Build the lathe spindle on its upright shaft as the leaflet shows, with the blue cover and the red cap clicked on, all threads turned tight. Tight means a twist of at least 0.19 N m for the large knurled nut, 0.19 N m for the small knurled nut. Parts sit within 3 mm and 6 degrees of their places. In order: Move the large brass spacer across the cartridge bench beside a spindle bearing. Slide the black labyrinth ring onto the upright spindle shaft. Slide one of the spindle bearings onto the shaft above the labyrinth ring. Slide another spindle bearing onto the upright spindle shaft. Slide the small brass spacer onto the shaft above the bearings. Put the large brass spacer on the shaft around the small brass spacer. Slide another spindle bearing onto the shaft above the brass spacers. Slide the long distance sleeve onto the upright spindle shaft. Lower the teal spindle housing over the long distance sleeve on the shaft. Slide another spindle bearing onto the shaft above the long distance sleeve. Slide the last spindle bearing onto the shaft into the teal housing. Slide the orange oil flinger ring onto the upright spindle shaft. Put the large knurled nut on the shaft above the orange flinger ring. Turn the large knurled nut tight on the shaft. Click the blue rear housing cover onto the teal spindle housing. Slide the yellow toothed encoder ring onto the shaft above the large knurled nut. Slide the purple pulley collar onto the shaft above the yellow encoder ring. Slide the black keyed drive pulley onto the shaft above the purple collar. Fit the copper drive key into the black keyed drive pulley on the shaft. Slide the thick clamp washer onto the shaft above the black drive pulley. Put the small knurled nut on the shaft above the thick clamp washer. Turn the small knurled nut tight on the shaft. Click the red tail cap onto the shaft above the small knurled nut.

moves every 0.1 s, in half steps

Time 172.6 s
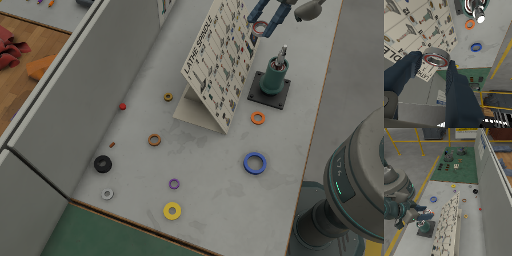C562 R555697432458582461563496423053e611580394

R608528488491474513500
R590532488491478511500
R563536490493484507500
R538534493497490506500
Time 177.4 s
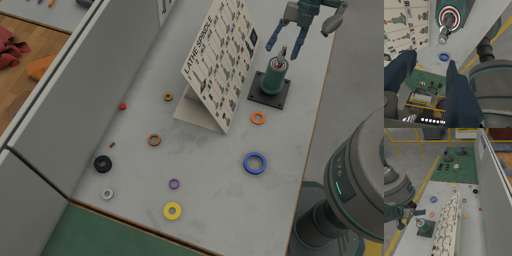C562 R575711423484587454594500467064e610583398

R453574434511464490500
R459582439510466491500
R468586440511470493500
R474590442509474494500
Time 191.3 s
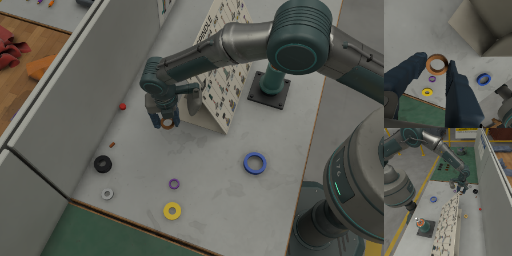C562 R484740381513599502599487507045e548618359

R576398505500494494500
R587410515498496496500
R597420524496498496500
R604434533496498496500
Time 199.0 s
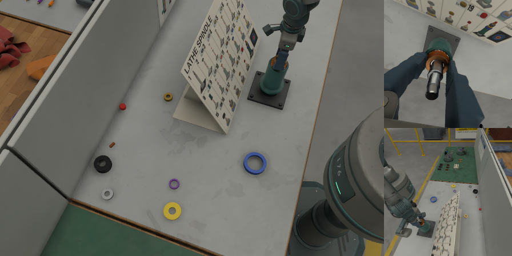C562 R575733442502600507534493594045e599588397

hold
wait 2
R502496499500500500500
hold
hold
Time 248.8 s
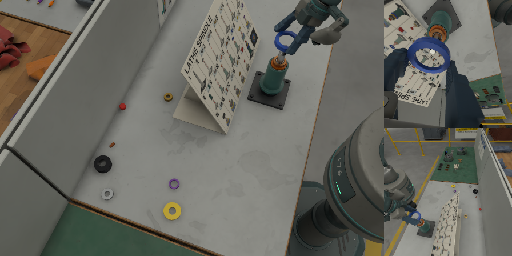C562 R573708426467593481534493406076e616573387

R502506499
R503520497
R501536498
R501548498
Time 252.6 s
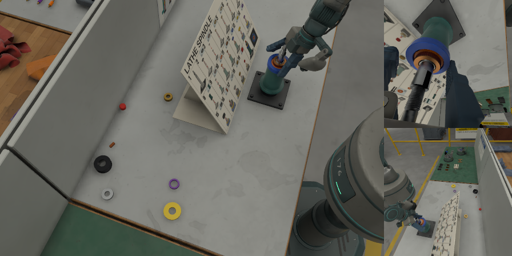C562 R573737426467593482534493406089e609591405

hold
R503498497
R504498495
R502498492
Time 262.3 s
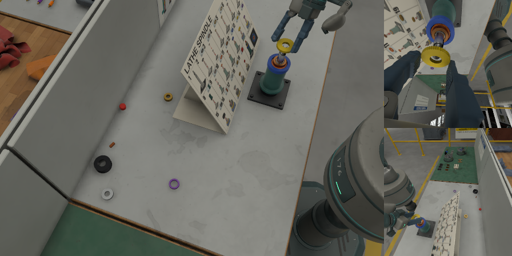C562 R577711430473585454576490436056e615585402

R500532497
R501528496
R501524499
R501522499
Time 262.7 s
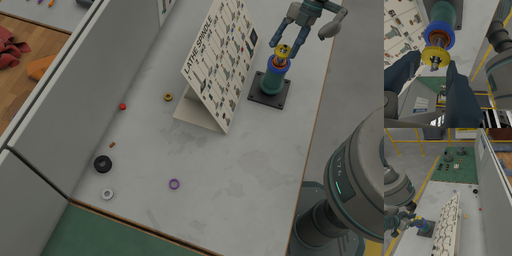C562 R576719430473585454576490436056e613589405

R503522497
R503524497
R501528499
R500530497
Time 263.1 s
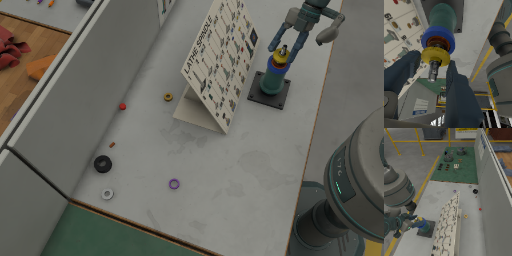C562 R576724430472585454576490436056e612592408

R501524496
R501516496
R501510496500500500511
hold
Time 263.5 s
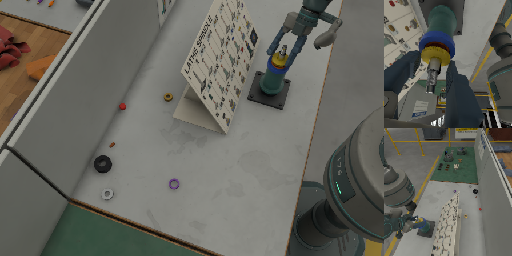C562 R576728430473585455576490435056e612595410

hold
R501498499
hold
R506498497
R507496496
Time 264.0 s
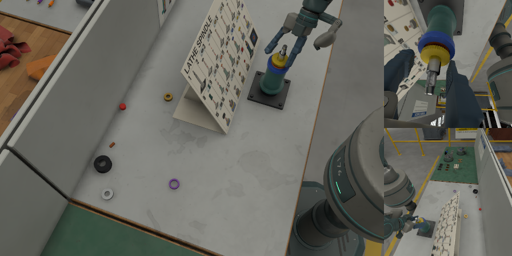C562 R577729430473585454576490436067e612596410

hold
hold
hold
R507478507
R513454515
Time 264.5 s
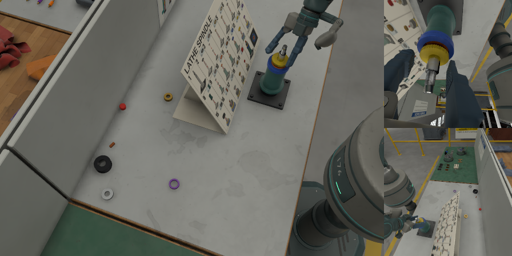C562 R577727430473585454576490435067e612594410

R520430519501500501500
R519416515502500504500
R500412489502500507500
R477426455501500507500
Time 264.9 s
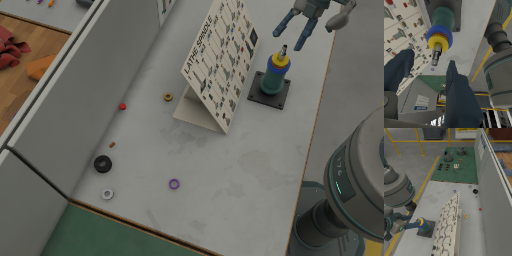C562 R580711432470584455576493435067e617585402

R448468431500498506500
R427510420497496503500
R420534419493496501500
R420542418493496501500
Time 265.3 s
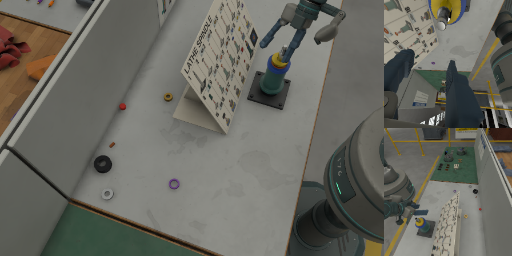C562 R565710416469583453577493437067e609581395

R423544416494494500500
R426542416494494500500
R426544416494496500500
R426546416496496501478
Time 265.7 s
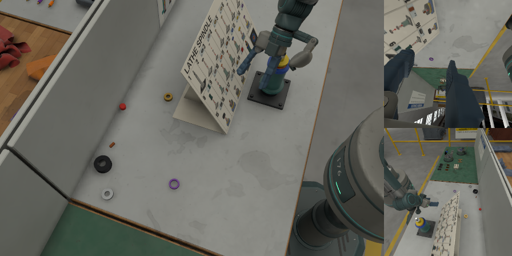C562 R548720399472581449580490441067e595587393

R426546416496496501500
R425546417496496501500
R425546417497496500500
R427548415497498500500
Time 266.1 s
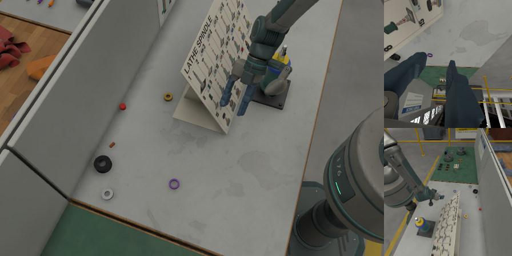C562 R532730381475580445582488444045e579594388

R427548415496498501500
R428550417497498503500
R428554419497498503500
R428556419497498503500
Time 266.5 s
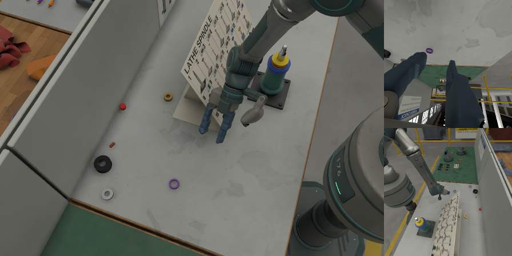C562 R518740365476579443583486446045e564605380

R426556422497498503500
R426558424498498504500
R426562430498498504500
R427564433497498505500
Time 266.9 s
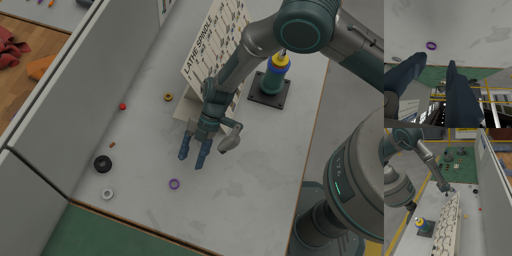C562 R501753348476577441584486448045e551619370

R436564442498498507500
R448562455498500507500
R467554470
R484544484
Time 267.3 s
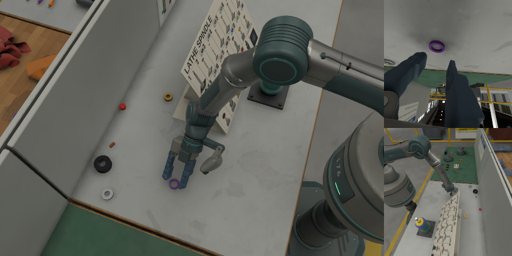C562 R488768337475575439586488450045e544635363

R495524494
R499508498
hold
hold
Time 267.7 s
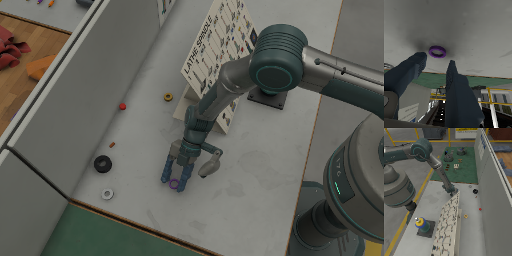C562 R486771336474575439585488449045e543638363

R495502504
R491506508
R492514506
R498518501
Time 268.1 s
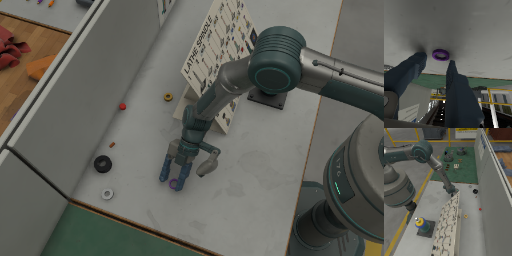C562 R485773337474575439585488449045e543641364

R502512499
R503506497
R503508497500500500493
hold
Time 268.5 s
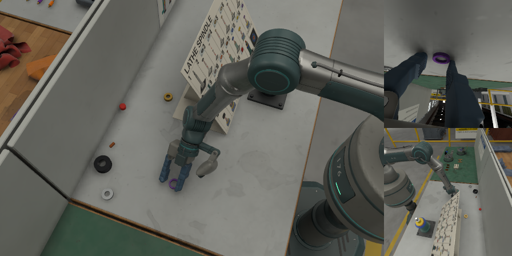C562 R484774337473575439586490449044e543642364

hold
R505506496499500496500
hold
hold
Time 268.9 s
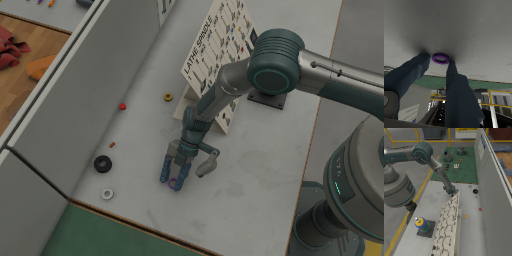C562 R484775338473575440586490449038e543642364

hold
hold
R508506494498500497488
hold
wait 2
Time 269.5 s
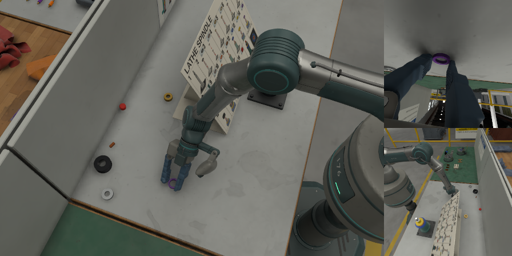C562 R484775338473575440586491449034e543643364

hold
hold
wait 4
R509484495
R513460497499500496500
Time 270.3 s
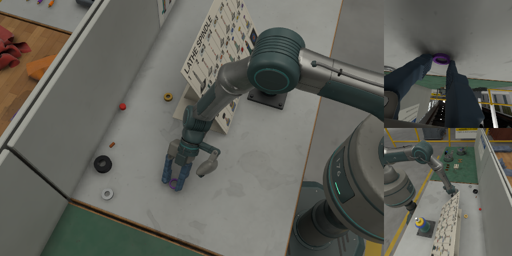C562 R485774338474575439586489449034e543642364

R524436511500500497500
R543426524500500497500
R562424537499500496500
R573428546500500494500
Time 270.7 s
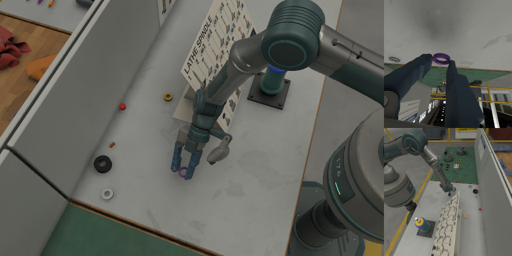C562 R495758344475576440585487449034e548626367

R577432555499500496500
R575434562499500496500
R574438568
R573442572499498499500
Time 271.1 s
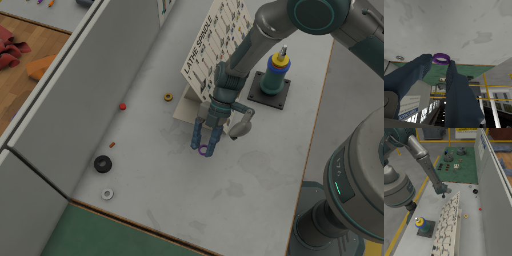C562 R509746356476576440584485448034e559611377

R573444574
R573446577
R571450578497498500500
R570450580
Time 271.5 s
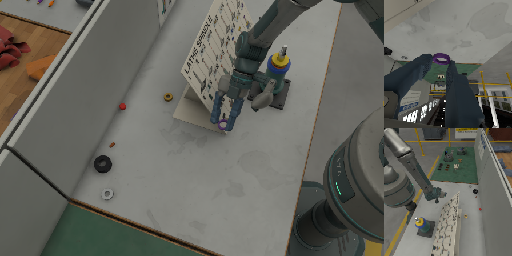C562 R526734375476575438585485449034e572601387

R570450582
R572452581499498501500
R570452579
R571450581
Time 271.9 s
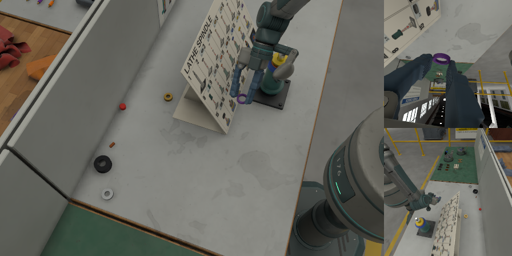C562 R541723393475574437585485449034e586595395

R571450581501500501500
R571452581
R572452580501498501500
R572454580
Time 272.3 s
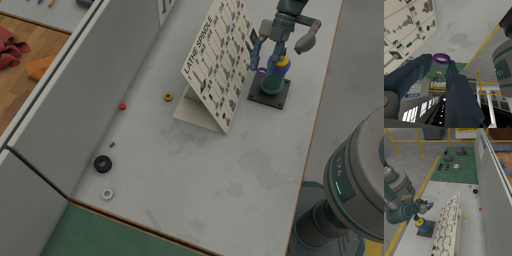C562 R556713410474574438585487449034e599591400

R571454581
R572456580501500502500
R569464573
R559478563503498500500
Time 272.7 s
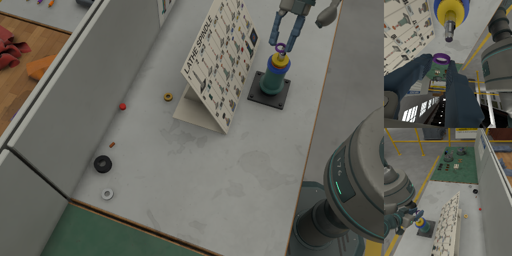C562 R571705427474574438585488449034e610590405

R541502542
R525518524
R510516510
hold
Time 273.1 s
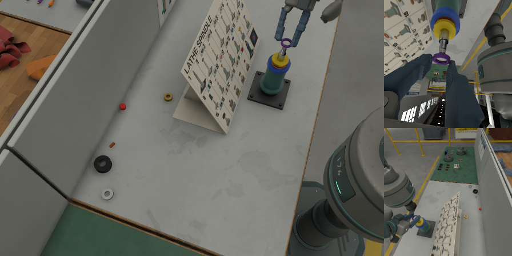C562 R575708432475575439586488450034e613593409

R503498497
hold
hold
hold
R500512497
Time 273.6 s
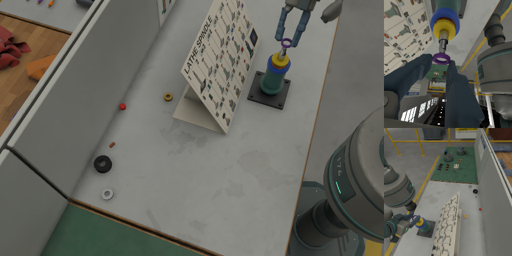C562 R575708432475575439586488450034e613593409

R500526497
R500532497
R500532497
R500532497
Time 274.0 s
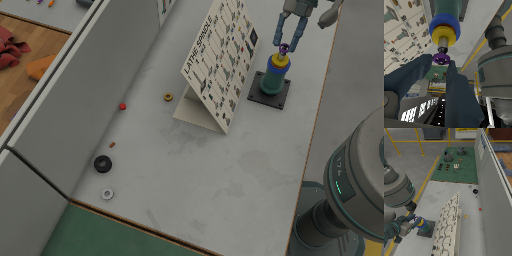C562 R575715432475575438586488450034e612597412

R502528499
R503524497
R503524497
R502526499
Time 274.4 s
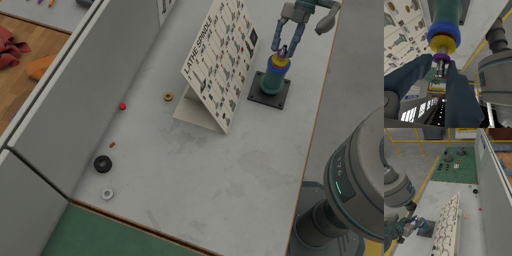C562 R575720432475575439586488450034e611601414

R500524497
R500518497
R500512497501500502511
hold
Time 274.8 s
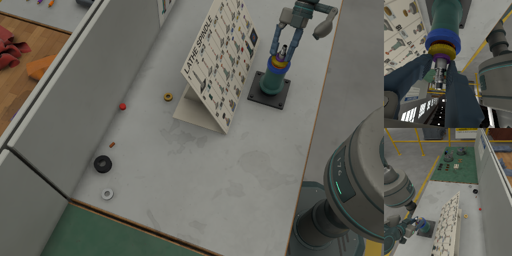C562 R575726432475575439586488450034e611604416

hold
R502498499
hold
R503498497
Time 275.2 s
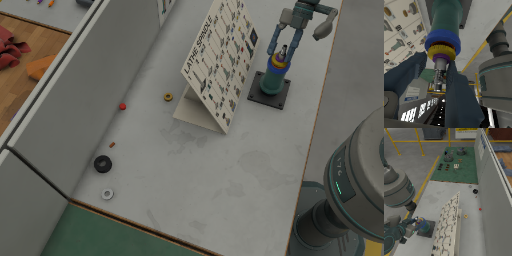C562 R575726432474575439586489450045e611604416

R506496495
hold
hold
hold
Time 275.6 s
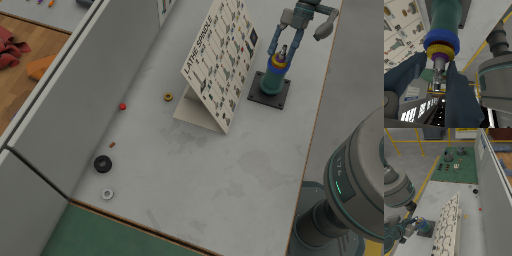C562 R576726432474575439586489450045e611604416

R506478511
R512458521
R518436522500502497500
R517422512501504494500
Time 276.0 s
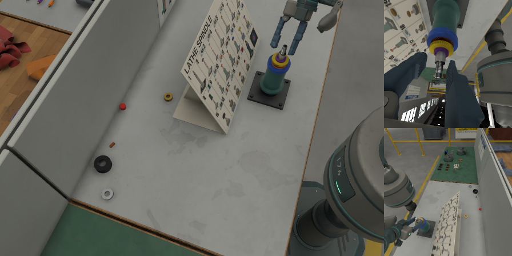C562 R578718435474575439585488449045e613600414

R497412481502506490500
R471416454504508489500
R436432445505508490500
R412450449506508492500
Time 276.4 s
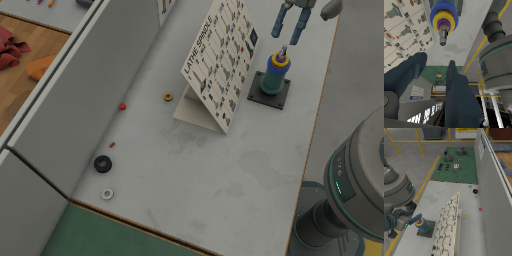C562 R571701428477579443581484444045e611586402

R401462455506508494500
R397470457504508498500
R395474457504508501500
R393478457504508501500
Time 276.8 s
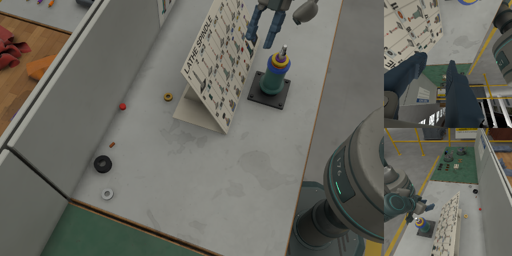C562 R549695419476582448577484439045e602581392

R394482456506508500500
R394486457506508500500
R393488455504508501500
R393494454504508501500
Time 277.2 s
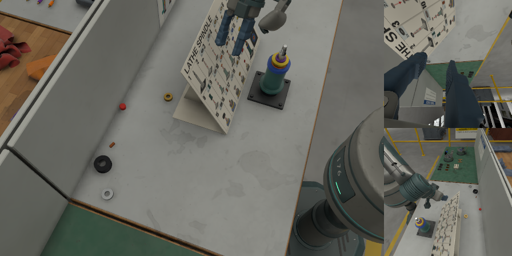C562 R525692410474584452574485434045e592581385

R392500454506510502500
R393504454506510502522
R394510453504510501500
R396516451504512501500
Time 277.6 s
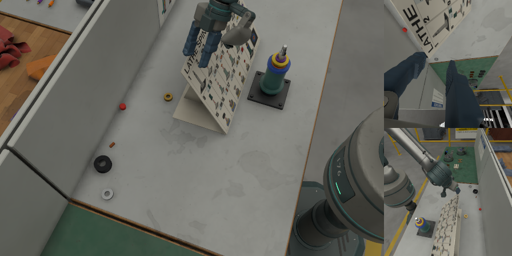C562 R501693400472586457569487429054e581585379

R396524451506512502500
R399530451505512504500
R403540450505512503500
R406546450503514502500
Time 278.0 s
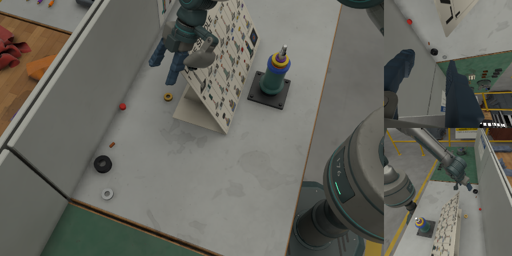C562 R479700389468587463563490423067e569593373

R410554447502514504500
R417560445501516506500
R424566444501516505500
R429570443502516505500
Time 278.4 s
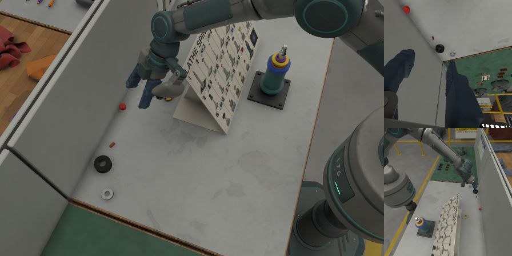C562 R462710379464587467555491417067e557605368

R435578443499518506500
R439582443499520506500
R446586446499520506500
R445588449501520509500
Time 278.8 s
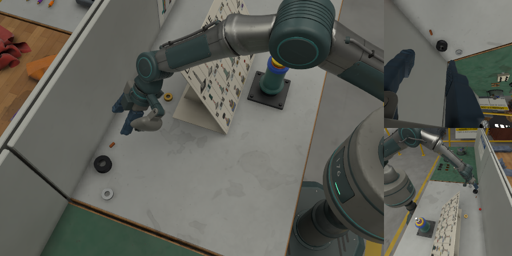C562 R446730365456586472542492410067e548619361

R445592454501522509500
R443592457502522511500
R437588460504522514500
R433584465504520516500
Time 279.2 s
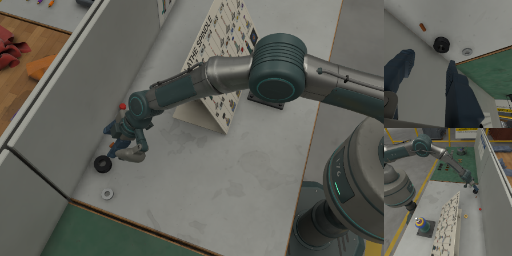C562 R432749356447582481528496404067e540638353

R439576471504518517500
R449568479503516517500
R466556487502510513500
R485546493503506509500
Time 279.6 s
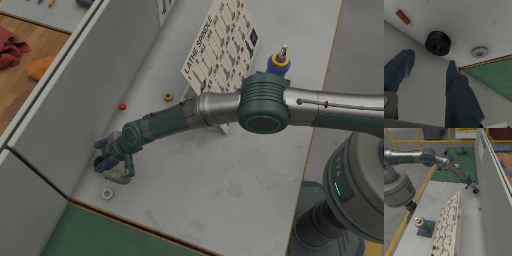C562 R420764350437577488518499402067e538659347

R496526499
hold
R506498501500500502500
hold
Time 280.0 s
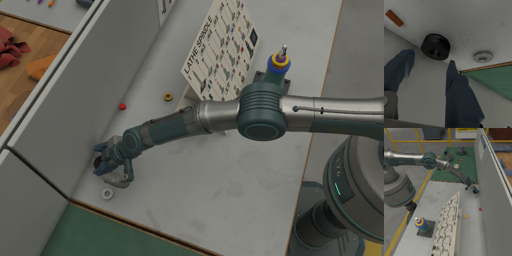C562 R419768350436576490516500401067e538664346

hold
hold
hold
R508496501
R510496502
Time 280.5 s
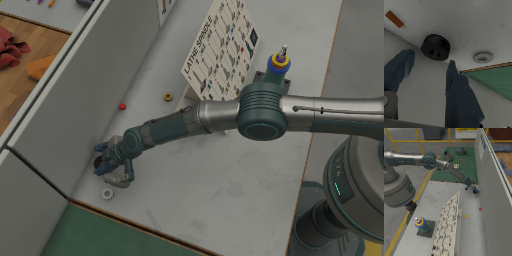C562 R419768350436576490516500401067e538664347

hold
hold
hold
R508508501
